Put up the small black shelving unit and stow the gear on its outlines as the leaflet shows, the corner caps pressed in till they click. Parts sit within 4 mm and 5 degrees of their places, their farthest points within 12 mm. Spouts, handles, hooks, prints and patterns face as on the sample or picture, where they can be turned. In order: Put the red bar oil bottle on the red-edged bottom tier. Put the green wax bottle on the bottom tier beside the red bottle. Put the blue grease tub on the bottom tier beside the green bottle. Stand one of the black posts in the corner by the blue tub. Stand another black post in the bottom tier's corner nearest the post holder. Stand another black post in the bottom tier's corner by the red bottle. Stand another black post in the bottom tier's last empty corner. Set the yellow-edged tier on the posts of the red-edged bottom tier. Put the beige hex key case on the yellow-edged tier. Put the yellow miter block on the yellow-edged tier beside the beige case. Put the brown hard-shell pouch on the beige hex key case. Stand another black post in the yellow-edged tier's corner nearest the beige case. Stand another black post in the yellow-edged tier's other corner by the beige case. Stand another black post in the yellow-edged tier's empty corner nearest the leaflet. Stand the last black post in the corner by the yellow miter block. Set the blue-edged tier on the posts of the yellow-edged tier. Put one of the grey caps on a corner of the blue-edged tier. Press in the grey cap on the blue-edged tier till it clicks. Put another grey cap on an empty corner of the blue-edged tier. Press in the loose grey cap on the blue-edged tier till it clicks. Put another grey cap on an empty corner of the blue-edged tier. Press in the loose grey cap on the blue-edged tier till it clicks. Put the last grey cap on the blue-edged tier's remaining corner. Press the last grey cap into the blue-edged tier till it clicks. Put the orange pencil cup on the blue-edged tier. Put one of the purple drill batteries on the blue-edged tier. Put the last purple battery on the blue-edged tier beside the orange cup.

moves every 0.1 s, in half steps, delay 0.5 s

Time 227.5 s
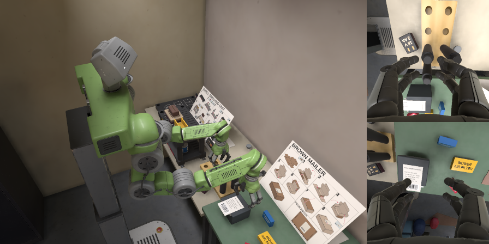C539 R565757426499600500555501416066t519459646i518541646m482541646r482459646e491714414 L541774498499600500592500540036t519526647i518474647m482474647r482526646e464716498

L495530504500502500500
L494540502
L496544501499500498500
L496546501
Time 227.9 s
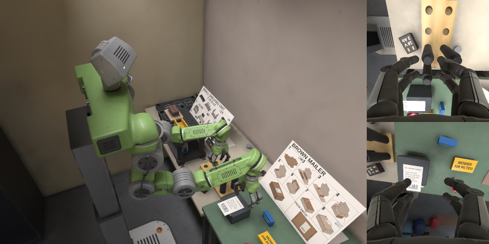C539 R565757426499600500555501416066t519459646i518541646m482541646r482459646e491714414 L541774498500600500591500540036t519526647i518474647m482474647r482526646e464716499

L497546503t500497500i500503500m500503500r500498500
L498542501t500495500i500505500m500505500r500496500
L497536500i500505500r500496500
L497522500t500495500i500505500m500505500r500496500
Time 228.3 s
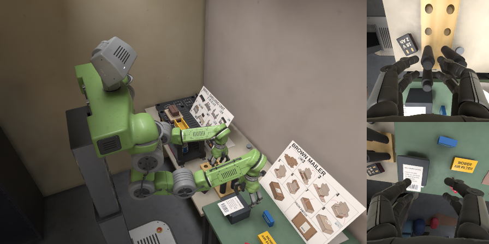C539 R565757426499600500555501416066t519459646i518541646m482541646r482459646e491714414 L541781498499600500592500540036t519526647i518474647m482474647r482526646e464719499

Lt500495500i500505500m500505500r500496500
Lt500495500i500505500m500505500r500496500
Lt500495500i500505500m500505500r500496500
Lt500495500i500505500m500505500r500496500
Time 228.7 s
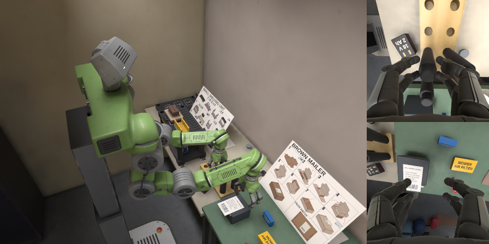C539 R565757426499600500555501416066t519459646i518541646m482541646r482459646e491714414 L541790499500600500592500540030t519523646i518477647m482477647r482523646e464722499

Lt500501500i500502500m500499500r500495500
Lt500497499i500505498m500505498r500496499
L497496500t500493497i500509496m500511496r500492497
L497484500t500490496i500513494m500515494r500488495
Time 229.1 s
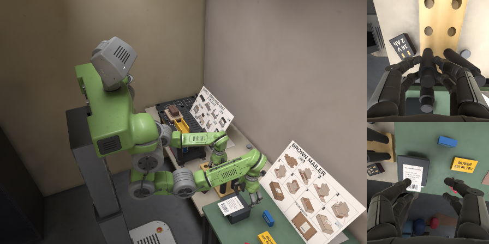C539 R565757426499600500555501416066t519459646i518541646m482541646r482459646e491714414 L541792499500600500592500540018t519517647i518482647m482482647r482519646e463723499

L498470501i500512495
L498462501
L497464500m500511496
L496476501
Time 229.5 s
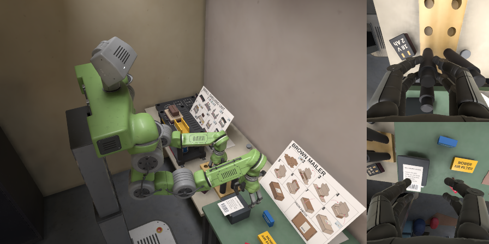C539 R565757426499600500555501416066t519459646i518541646m482541646r482459646e491714414 L541792499500600500592500540015t519516647i518485647m482483647r482517647e463723499

hold
hold
hold
hold
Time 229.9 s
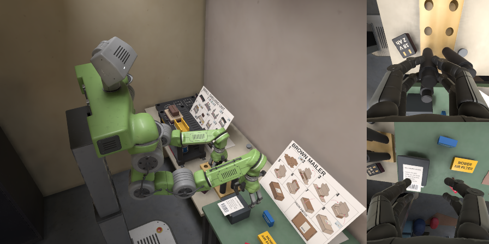C539 R565757426499600500555501416066t519459646i518541646m482541646r482459646e491714414 L541787499500600500592500540011t519514646i518486645m482486646r482516646e463722499

hold
L497500503
hold
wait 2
L498474501
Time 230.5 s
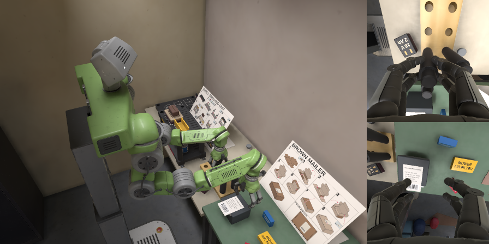C539 R565757426499600500555501416066t519459646i518541646m482541646r482459646e491714414 L541785499500600500592500540011t519514646i518486645m482486646r482516646e463721499

L498448501
L498416501
L494398499t499492497i501510497m501510496r501488495
L496384501
L496382501
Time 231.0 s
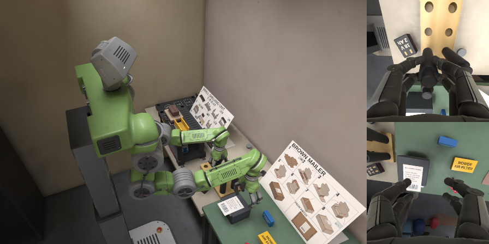C539 R565757426499600500555501416066t519459646i518541646m482541646r482459646e491714414 L541785499500600500592500540011t519514646i518486645m482486646r482516646e463721499

L497382505
L494384515
L492394540
L487408566i501511496m501511496r501489496
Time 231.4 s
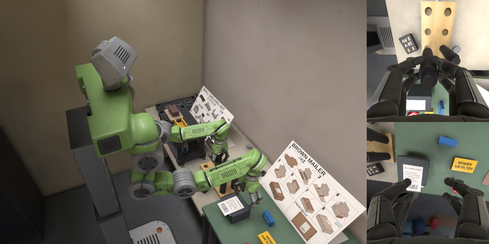C539 R565757426499600500555501416066t519459646i518541646m482541646r482459646e491714414 L541770499501600500592500540011t519514646i518486646m482486646r482516646e463716499

L481432591
L479456606
L476472613
L475478614
